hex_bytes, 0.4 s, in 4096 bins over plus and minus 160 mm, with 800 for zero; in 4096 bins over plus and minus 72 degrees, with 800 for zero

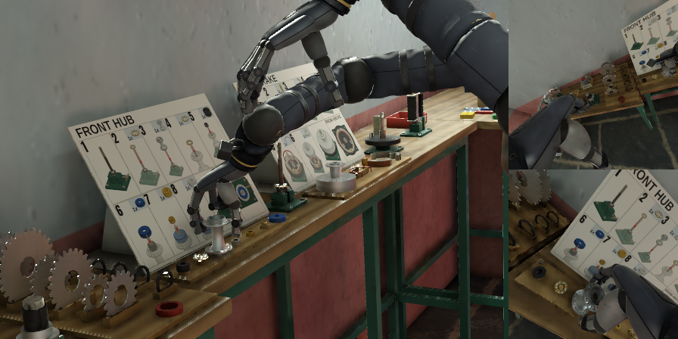R -99 446 1510, 0 100 0, -86 0 51, 62, tips 15 8 125, 24 85 125, 6 85 125, -10 40 66, -22 39 60. L 41 164 1134, 0 100 0, 99 0 -13, 96, tips 15 12 123, 21 -106 124, 4 -106 125, -13 -107 122, -28 -104 102. Base. Camera 1353, -2 22 98, 100 7 0

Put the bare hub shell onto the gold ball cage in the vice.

80080080080080080082080282A8008007C58008007C5801800800800800800800800800800800800800000800800800800800800800800800800800800800800800800800800
